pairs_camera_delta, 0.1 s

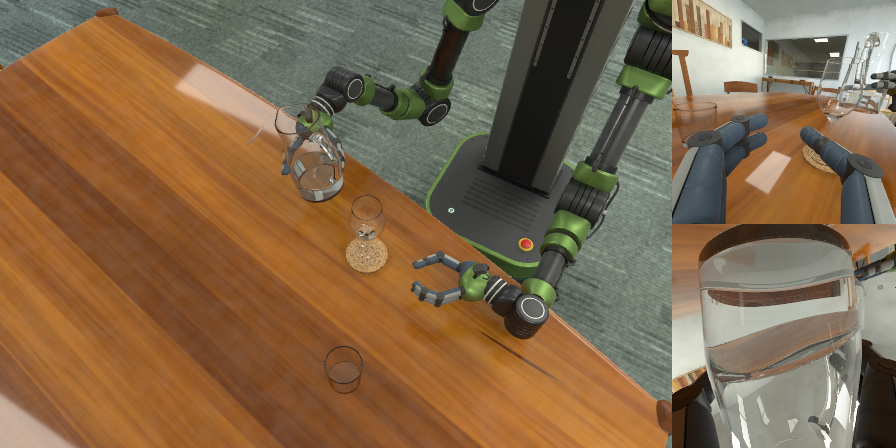R -55 -132 1446, -3 89 -45, 97 -9 -24, 107, tips 0 -62 146, 12 63 147, -12 60 147. L 179 113 1360, -100 -9 2, 9 -86 51, 35, tips 0 27 145, 12 -26 147, -12 -26 146. Camera 2092, -4 -52 -86

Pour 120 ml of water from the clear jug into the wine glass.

R: position x=+40 y=-6 z=-12 rotation rx=-3.0 ry=-2.8 rz=-10.8 grip=-15 thumb thumb_x=+0 thumb_y=+32 thumb_z=+2 index index_x=+0 index_y=-29 index_z=+2 middle middle_x=+0 middle_y=-31 middle_z=+1 | L: position x=+0 y=+0 z=+0 grip=+1 index index_x=+0 index_y=+0 index_z=+0 middle middle_x=+0 middle_y=+0 middle_z=+0
